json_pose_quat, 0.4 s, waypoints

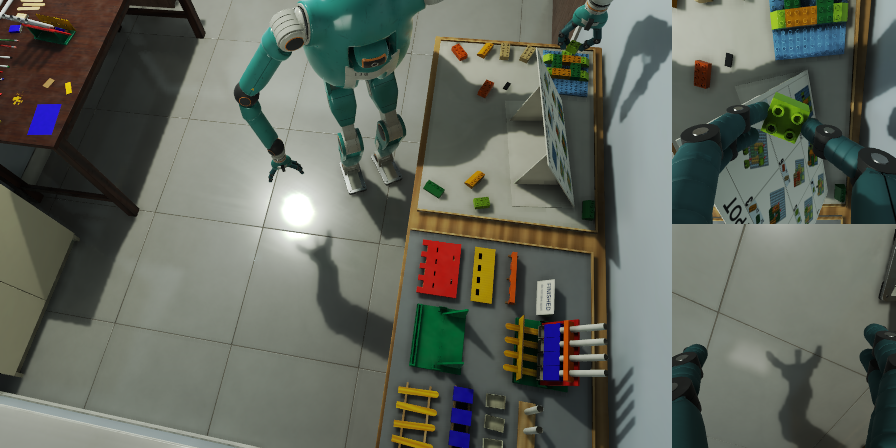R 73 -418 340, 0 -1 -100, 1 100 -1, 126, tips 0 -75 146, 12 74 147, -12 74 147. L 408 561 1063, -4 -4 -100, 63 78 -6, 29, tips 0 22 145, 12 -19 150, -12 -29 147. Base. Camera 1282 -361 2304, -41 4 -91, 31 95 -10
{"right": {"position": [0.073, -0.418, 0.340], "rotation": [0.000, 0.003, 1.000, -0.003], "gripper": 0.126, "thumb": [0.000, -0.075, 0.146], "index": [0.012, 0.074, 0.147], "middle": [-0.012, 0.074, 0.147]}, "left": {"position": [0.408, 0.561, 1.063], "rotation": [0.013, -0.333, -0.942, 0.028], "gripper": 0.029, "thumb": [0.000, 0.022, 0.145], "index": [0.012, -0.019, 0.150], "middle": [-0.012, -0.029, 0.147]}, "base": [0.000, 0.000, 0.000]}

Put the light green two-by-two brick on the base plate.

{"right": {"position": [0.073, -0.419, 0.340]}, "left": {"position": [0.375, 0.624, 0.917], "rotation": [0.013, -0.176, -0.984, 0.033], "gripper": 0.014, "thumb": [0.000, 0.010, 0.142], "index": [0.012, -0.003, 0.145], "middle": [-0.012, -0.030, 0.147]}}
